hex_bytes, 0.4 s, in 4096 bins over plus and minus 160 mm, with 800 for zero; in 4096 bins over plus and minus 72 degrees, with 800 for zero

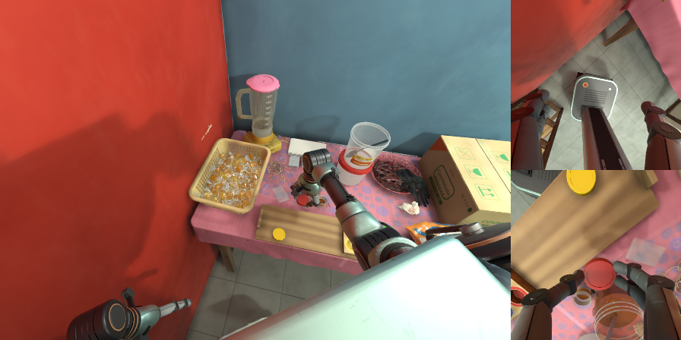R 191 776 461, 0 100 0, -66 0 75, 40, tips 0 -24 145, 12 32 146, -12 34 146. L -249 733 63, 15 98 12, 83 -19 52, 126, tips 0 75 145, 12 -74 147, -12 -74 147. Base. Camera 863, 0 79 62, 100 0 0

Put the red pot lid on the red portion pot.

67C7BB83C7FF804672CCD800800800800800800800800800800804800800800800000800800800800800800800800800800800800
